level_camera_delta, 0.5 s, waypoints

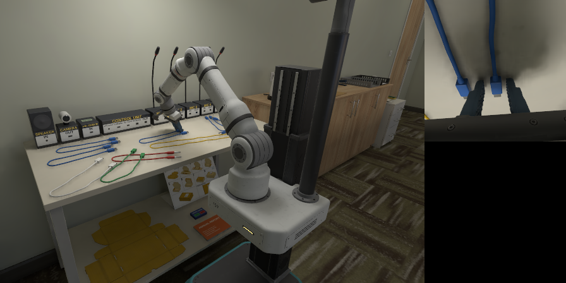R -171 485 1326, 32 90 28, -65 -1 76, 32. Base. Camera 1301, 1 38 92, 100 -3 0

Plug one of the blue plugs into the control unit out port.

R500500500500500501468 B500500500
